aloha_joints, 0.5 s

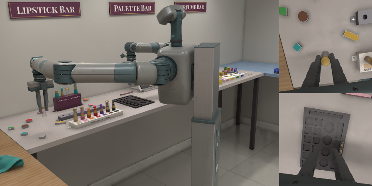R joints 91 65 -82 124 -85 97 -96, 484 -346 138, 0 0 -100, -43 -90 0, 36. L joints 96 40 -94 74 -86 89 9, 727 321 127, 2 -1 -100, -43 -90 0, 24. Torso joints 685. Base. Camera -384 1532 622, 38 -89 -26, -92 -39 -3
[1.671, 0.690, -1.647, 1.292, -1.501, 1.553, 0.158, 0.18, 1.583, 1.138, -1.437, 2.157, -1.484, 1.687, -1.670, 0.28, 0.685, 0.000, 0.000, 0.000]

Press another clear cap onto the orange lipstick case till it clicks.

[1.750, 0.651, -1.623, 1.565, -1.462, 1.569, 0.472, 0.00, 1.582, 1.138, -1.437, 2.157, -1.485, 1.687, -1.671, 0.28, 0.685, 0.000, 0.000, 0.000]
